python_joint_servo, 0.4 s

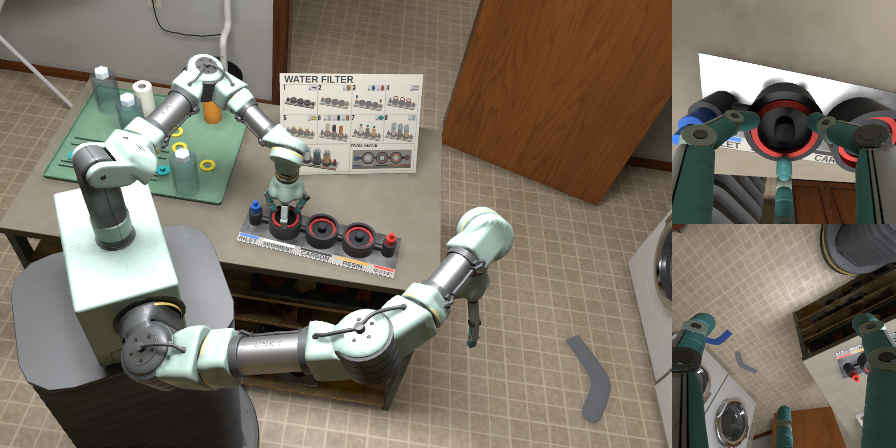R joints 117 31 -107 60 -112 123 74, 599 -284 321, 0 0 -100, 0 100 0, 142, tips 0 -82 147, 71 41 147, -71 41 147. L joints 96 48 -110 114 -119 88 44, 448 242 66, 0 0 -100, 100 9 0, 56, tips 0 35 147, 32 -18 147, -32 -18 147. Torso joints 381. Base. Camera 60 -722 1321, 31 55 -78, 92 -39 9
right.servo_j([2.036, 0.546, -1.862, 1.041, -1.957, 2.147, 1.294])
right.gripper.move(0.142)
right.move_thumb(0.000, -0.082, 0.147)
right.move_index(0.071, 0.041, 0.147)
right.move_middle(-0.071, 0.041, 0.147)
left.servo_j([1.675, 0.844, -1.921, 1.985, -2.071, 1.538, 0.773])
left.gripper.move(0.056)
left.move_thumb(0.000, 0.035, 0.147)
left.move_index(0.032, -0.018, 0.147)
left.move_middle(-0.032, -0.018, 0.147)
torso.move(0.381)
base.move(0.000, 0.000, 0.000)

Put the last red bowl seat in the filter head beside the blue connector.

left.servo_j([1.674, 0.844, -1.922, 1.983, -2.071, 1.537, 0.773])
left.gripper.move(0.068)
left.move_thumb(0.000, 0.046, 0.147)
left.move_index(0.040, -0.023, 0.147)
left.move_middle(-0.039, -0.023, 0.147)
